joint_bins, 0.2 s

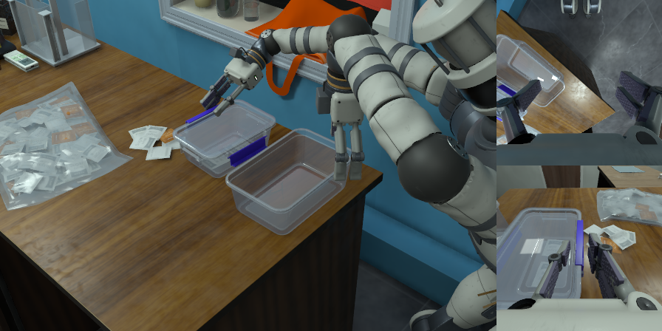R joints 123 59 49 34 8 -68 85, 588 -474 848, 67 60 -44, 67 -74 0, 31. L joints 154 9 92 84 -52 -101 79, 344 -12 1016, 0 0 -100, 0 100 0, 120. Torso joints 367. Camera 511 858 1671, 0 -79 -61, -100 3 -4

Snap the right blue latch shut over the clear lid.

130 128 127 129 127 128 129 66 128 128 128 128 128 128 128 255 128
